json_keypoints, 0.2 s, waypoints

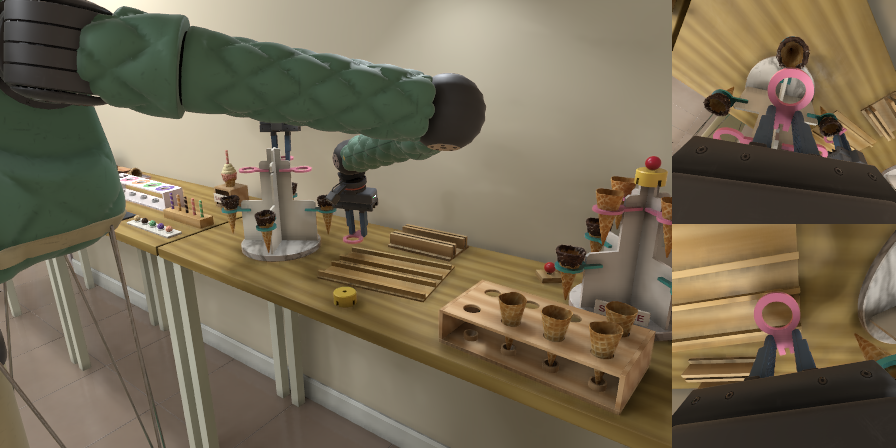R 765 -79 76, 14 5 -99, -37 93 0, 24. L 738 201 244, -11 -9 -99, 64 -77 0, 24. Base. Camera -132 -1004 555, 62 71 -33, 74 -67 -4
{"right": {"points": [748.7, -84.8, 195.0, 773.0, -99.0, 76.3, 757.0, -58.4, 76.2]}, "left": {"points": [750.8, 212.0, 363.3, 752.1, 184.5, 244.5, 724.1, 217.8, 244.5]}, "base": [0.0, 0.0, 0.000]}

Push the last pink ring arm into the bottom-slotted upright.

{"right": {"points": [710.5, -71.0, 227.7, 730.5, -73.3, 109.0, 722.2, -55.1, 108.9]}, "left": {"points": [750.4, 212.1, 362.8, 744.2, 193.6, 243.9, 731.3, 208.9, 243.9]}}
